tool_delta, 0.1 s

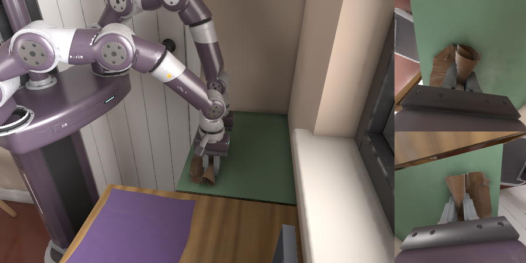R 25 596 686, -1 100 1, -97 -1 22, 19. L 52 597 815, 0 100 -1, 98 0 -22, 20. Base. Camera 1371, -2 55 83, 100 3 0

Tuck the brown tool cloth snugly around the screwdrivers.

R500499496502500500494 L500501495498500500494 B500500500
